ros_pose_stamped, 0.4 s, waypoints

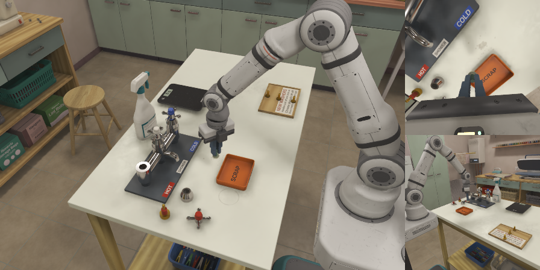R 540 -43 111, 1 0 -100, -66 -75 -1, 9. Base. Camera 279 728 900, 28 -70 -66, -93 -36 -1
pose: {position: {x: 0.5403, y: -0.0433, z: 0.1106}, orientation: {x: -0.936, y: 0.351, z: -0.005, w: 0.002}}
gripper: {position: 0.0091}
base: {forward: 0.0000, left: 0.0000, turn_left: 0.000}

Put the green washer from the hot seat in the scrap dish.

pose: {position: {x: 0.4679, y: -0.0928, z: 0.0846}, orientation: {x: -0.915, y: 0.404, z: -0.006, w: -0.002}}
gripper: {position: 0.0067}
